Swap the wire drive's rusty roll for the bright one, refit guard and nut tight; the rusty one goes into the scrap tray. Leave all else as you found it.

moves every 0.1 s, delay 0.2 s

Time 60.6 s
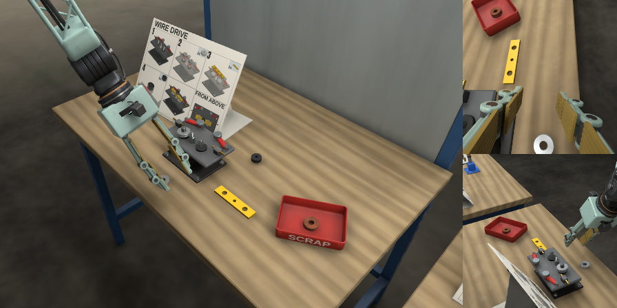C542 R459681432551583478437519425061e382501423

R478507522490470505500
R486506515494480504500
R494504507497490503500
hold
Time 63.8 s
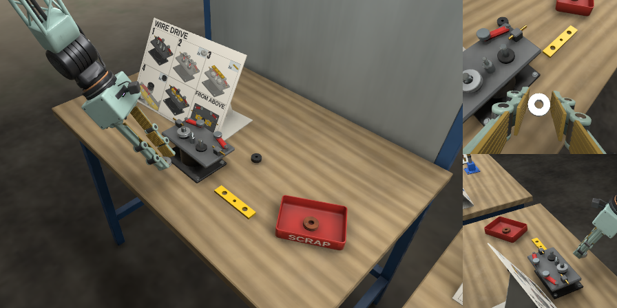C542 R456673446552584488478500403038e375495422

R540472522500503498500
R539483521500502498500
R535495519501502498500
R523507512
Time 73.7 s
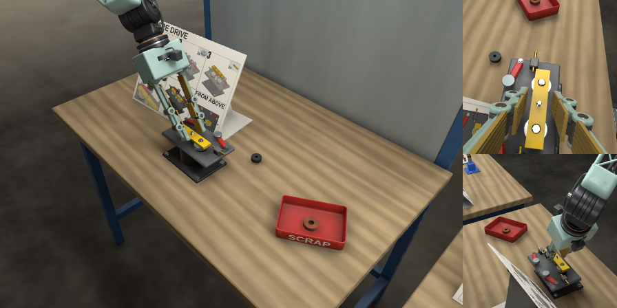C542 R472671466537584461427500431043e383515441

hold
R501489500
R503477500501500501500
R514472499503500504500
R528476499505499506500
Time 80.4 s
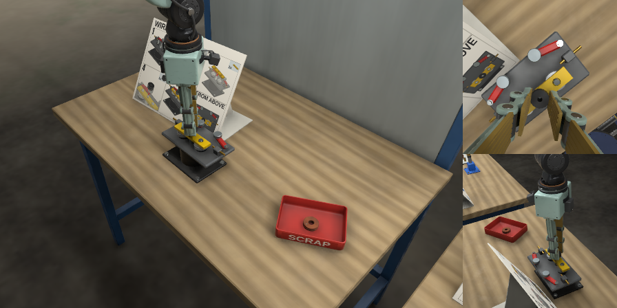C542 R472667466500600500477500403030e396508416

R500502500500539500500
R500502500500540500500
R500502500500540500500
R500502500500541500500
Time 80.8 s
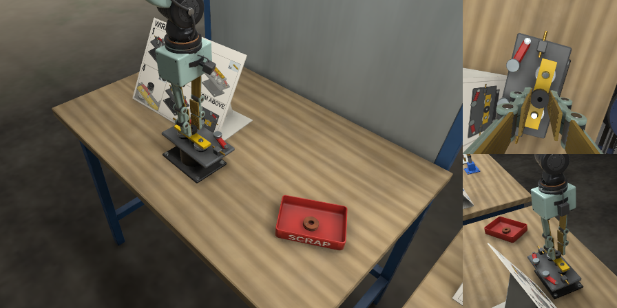C542 R472667466500600500426500433029e396508416

R500502500500541500500
R500502500500540500500
R500502500500539500500
R500502500500540500500
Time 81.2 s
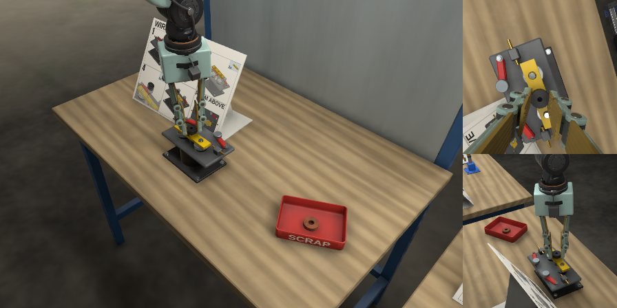C542 R472667466500600500401500488029e396508416

R500502500500540500500
R500502500501539500500
R500502500501539500500
R500502500500539501500
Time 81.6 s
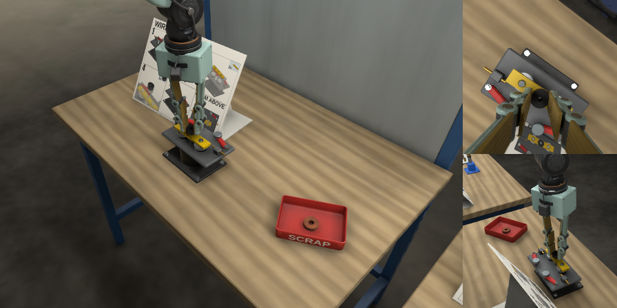C542 R472667466500600500412500547029e396508416

R500502500500539501500
R500502500500540500500
R500502500500540499500
R500502500500540500500
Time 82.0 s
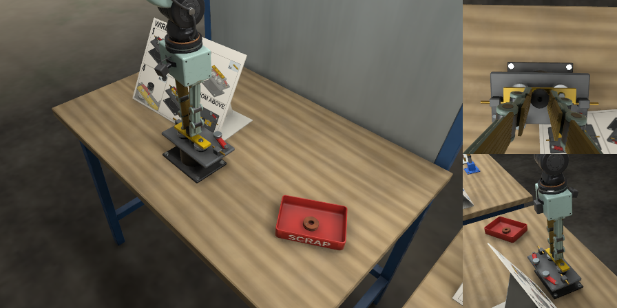C542 R472667466500600500454500589029e396508416

R500502500501540501500
R500502500501541500500
R500502500500541500500
R500502500500540500500
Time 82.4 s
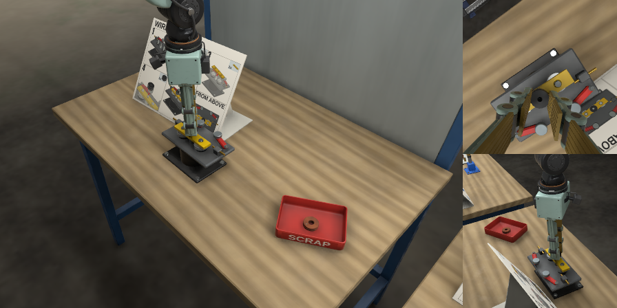C542 R472667466500600500521500598029e396508416

R500502500500539500500
R500502500500539500500
R500502500500540500500
R500502500501540500500
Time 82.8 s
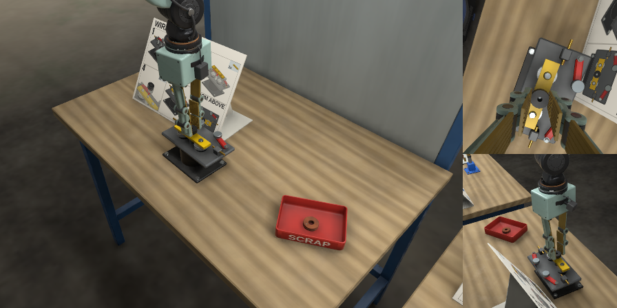C542 R472667466500600500567500574029e396508416

R500502500500539500500
R500502500500539500500
R500502500500540500500
R500502500500540500500
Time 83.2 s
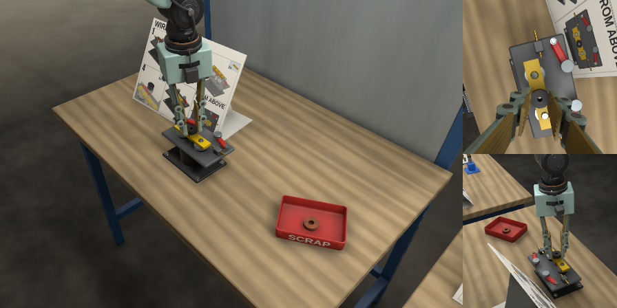C542 R472667466500600500599500515029e396508416

R500502500500539500500
R500502500500539500500
R500502500500541500500
R500502500500536500500
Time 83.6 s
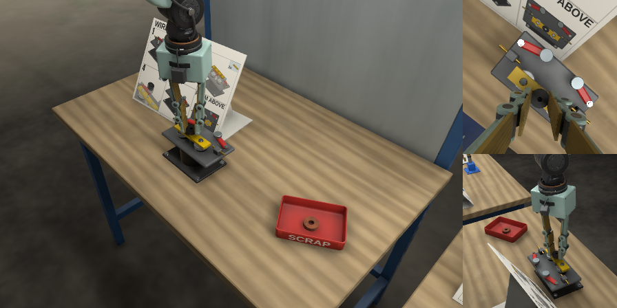C542 R472667466500600500593500463029e396508416

R500502500501520500500
R500502500500506500500
R500502500500501500500
hold
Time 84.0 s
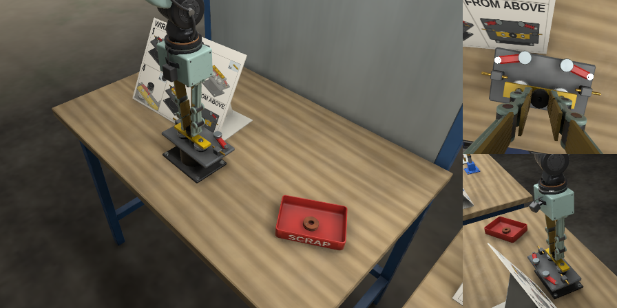C542 R472667466500600500570500429029e396508416

R500501500500500500510
hold
R500500500500495500500
R500500500500480500500
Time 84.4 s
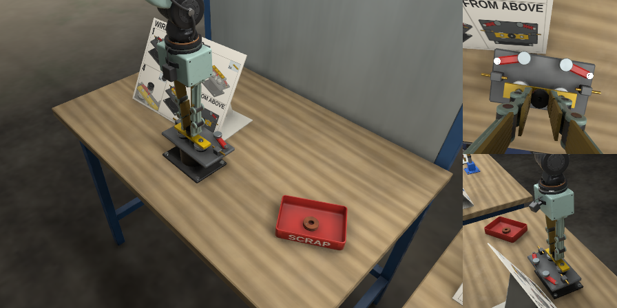C542 R472667466500600500570500429029e396508416

R500500500500466500500
R500500500500460500500
R500500500500460500500
R500500500500460500500
